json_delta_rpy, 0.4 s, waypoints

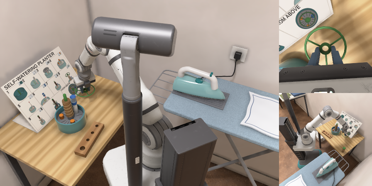R 656 156 86, 24 3 -97, 14 -99 0, 30. Base. Camera -537 329 1107, 68 -29 -67, -40 -91 -1

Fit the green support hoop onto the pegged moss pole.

{"arm": {"position": {"x": -64.9, "y": 64.7, "z": 133.6}, "rotation": {"roll": 0.1, "pitch": 0.1, "yaw": -0.8}, "grip": 0.00}, "base": {"forward": -0.1, "left": 0.0, "turn_left": 0.0}}
